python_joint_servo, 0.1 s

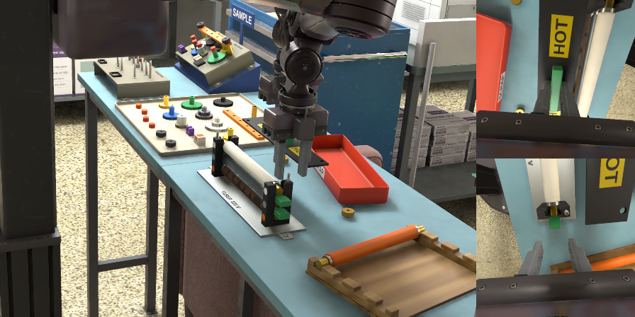R joints 86 48 -109 122 -72 -14 72, 355 -174 138, 0 0 -100, 100 -1 0, 38. L joints 91 10 -111 92 -70 0 82, 428 -5 144, -1 1 -100, -100 0 1, 13. Torso joints 932. Base. Camera -332 -1357 706, 41 83 -37, 91 -41 6
right.servo_j([1.503, 0.844, -1.911, 2.125, -1.255, -0.247, 1.258])
right.gripper.move(0.038)
left.servo_j([1.587, 0.166, -1.934, 1.607, -1.215, 0.007, 1.436])
left.gripper.move(0.013)
torso.move(0.932)
base.move(0.000, 0.000, 0.000)

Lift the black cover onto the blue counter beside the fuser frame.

right.servo_j([1.504, 0.845, -1.910, 2.129, -1.256, -0.248, 1.261])
left.servo_j([1.518, 0.120, -1.982, 1.453, -1.152, -0.007, 1.340])
left.gripper.move(0.006)
